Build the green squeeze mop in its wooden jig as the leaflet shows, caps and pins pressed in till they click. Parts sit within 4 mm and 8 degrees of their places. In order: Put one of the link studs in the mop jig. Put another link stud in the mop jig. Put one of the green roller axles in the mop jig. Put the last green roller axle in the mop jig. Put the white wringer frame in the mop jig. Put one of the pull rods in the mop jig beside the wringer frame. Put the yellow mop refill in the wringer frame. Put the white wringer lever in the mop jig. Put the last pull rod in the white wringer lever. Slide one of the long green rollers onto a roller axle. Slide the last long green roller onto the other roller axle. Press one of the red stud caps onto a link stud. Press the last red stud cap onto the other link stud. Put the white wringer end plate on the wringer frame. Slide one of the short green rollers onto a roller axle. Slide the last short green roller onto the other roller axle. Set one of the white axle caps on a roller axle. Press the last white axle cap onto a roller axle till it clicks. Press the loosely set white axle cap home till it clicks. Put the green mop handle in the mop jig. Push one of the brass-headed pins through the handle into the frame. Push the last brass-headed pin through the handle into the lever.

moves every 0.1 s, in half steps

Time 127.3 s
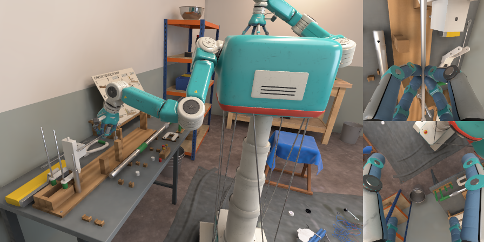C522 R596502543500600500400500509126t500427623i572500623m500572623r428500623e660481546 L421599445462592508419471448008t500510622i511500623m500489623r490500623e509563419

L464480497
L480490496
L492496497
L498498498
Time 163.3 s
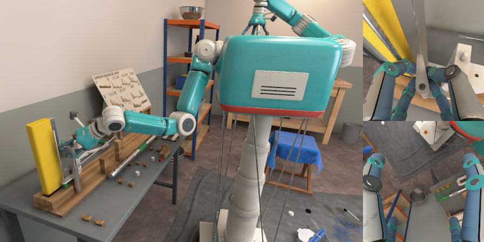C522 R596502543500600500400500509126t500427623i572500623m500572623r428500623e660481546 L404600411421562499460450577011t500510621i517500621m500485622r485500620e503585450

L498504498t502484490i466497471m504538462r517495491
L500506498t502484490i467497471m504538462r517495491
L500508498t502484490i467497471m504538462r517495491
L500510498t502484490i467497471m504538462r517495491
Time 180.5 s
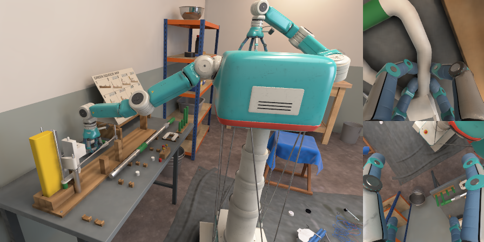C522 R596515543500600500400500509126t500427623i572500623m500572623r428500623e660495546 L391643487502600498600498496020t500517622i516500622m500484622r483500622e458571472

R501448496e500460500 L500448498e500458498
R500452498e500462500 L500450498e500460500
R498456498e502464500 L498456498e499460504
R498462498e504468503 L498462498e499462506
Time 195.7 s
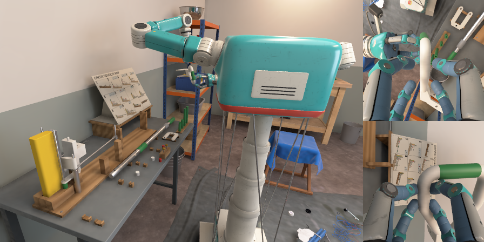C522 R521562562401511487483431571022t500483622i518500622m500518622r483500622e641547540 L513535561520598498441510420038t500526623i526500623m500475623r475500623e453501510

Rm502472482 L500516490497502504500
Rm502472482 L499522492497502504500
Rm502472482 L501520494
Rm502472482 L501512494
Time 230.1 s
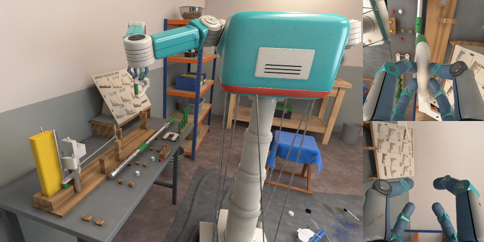C522 R571529549401502512507429570042t500472623i528500623m500528623r472500623e688495548 L448551500499600499415499447022t500517622i518500622m500482622r483500622e466515431

L457534413502504502500
L459534411502504502500
L460534409502504502500
L460532409500504502500e541522475
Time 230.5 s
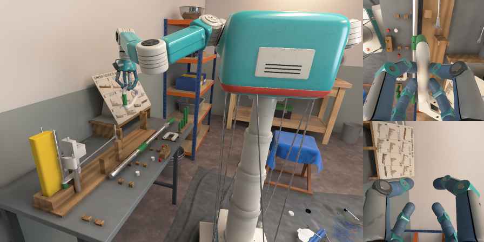C522 R571529549401502512507429570042t500472623i528500623m500528623r472500623e688495548 L439559481498600500414498450022t500517622i518500622m500482622r483500622e479517419

L457532411500504502500e541544487
L457534411502504502500e536536492
L458534409502504502500t500480488i469501479m501530479r530501479e529528495
L459532411499504504500e522528500
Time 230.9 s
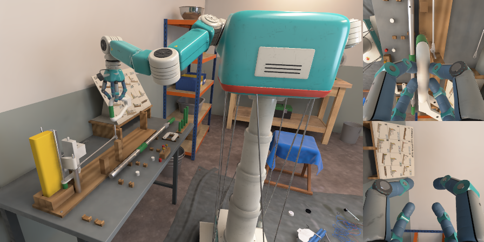C522 R571529549401502512507429570042t500472623i528500623m500528623r472500623e688495548 L431567461498600501412498452022t500517622i518500622m500482622r483500622e488525416

L461532415500504502500e516522501
L463530422500504502500e509524508
L471534436e506524509
L478538453500502502500e502516509
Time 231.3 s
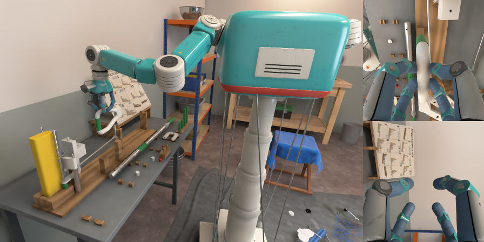C522 R571529549401502512507429570042t500472623i528500623m500528623r472500623e688495548 L424574445497600501411498455022t500517622i518500622m500482622r483500622e492530416

L487536473e501512506
L496530489e501514508
L499516496
hold
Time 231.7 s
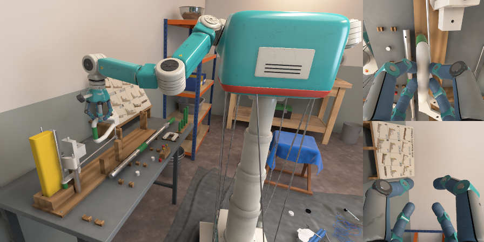C522 R571529549401502512507429570042t500472623i528500623m500528623r472500623e688495548 L422581441496600501411497455022t500517622i518500622m500482622r483500622e492532417

hold
hold
hold
hold
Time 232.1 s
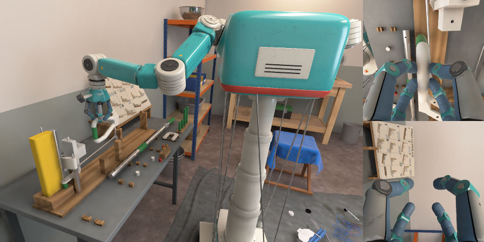C522 R571529549401502512507429570042t500472623i528500623m500528623r472500623e688495548 L422581441496600500411497455022t500517622i518500622m500482622r483500622e492532417

R496498497 L498500500
hold
hold
hold
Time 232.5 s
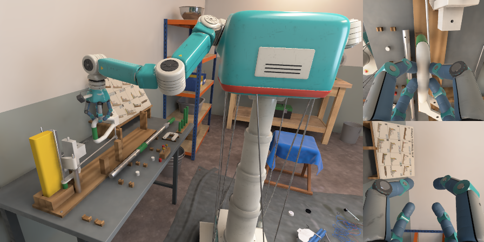C522 R571529550401502512507429570042t500472623i528500623m500528623r472500623e688496548 L422581441496600500411497455022t500517622i518500622m500482622r483500622e492532417

L504508499500498500500
L506518499500494502500
L504514499
hold
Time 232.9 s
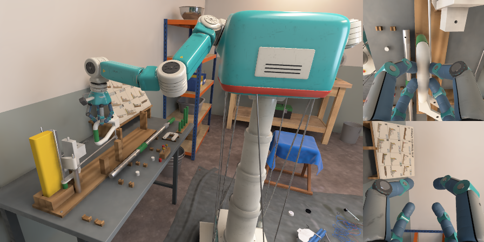C522 R571529550401502512507429570042t500472623i528500623m500528623r472500623e688496548 L423584442495600500412496453022t500517622i518500622m500482622r483500622e494534418

hold
hold
L499502496
L499504496498500500500
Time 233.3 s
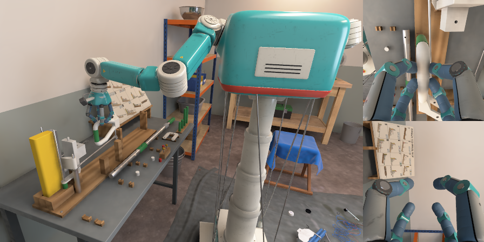C522 R571529550401502512507429570042t500472623i528500623m500528623r472500623e688496548 L423584441495600500412496453022t500517622i518500622m500482622r483500622e494534418

L501508496
L500508498
L498510498i469501479m501530479r530501479
L498510498i469501479m501530479r530501479
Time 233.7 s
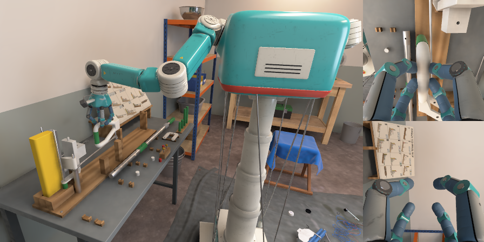C522 R571529550401502512507429570042t500472623i528500623m500528623r472500623e688496548 L423586441495600499412495453022t500517622i518500622m500482622r483500622e494534418

L499510496i469501479m501530479r530501480
L501510496i469501479m501530479r530501480
L500510498i469501479m501530479r530501479
L498510498i469501479m501530479r530501479
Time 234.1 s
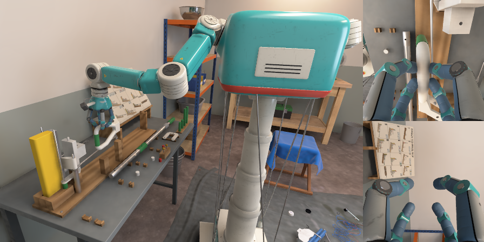C522 R571529550401502512507429570042t500472623i528500623m500528623r472500623e688496548 L423589441495600499412495453022t500517622i518500622m500482622r483500622e494535419

L498510498i469501479m501530478r530501479
L498508498i469501479m501530479r530501480
L498508498i469501479m501530479r530501480
L498510498i469501479m501530479r530501479
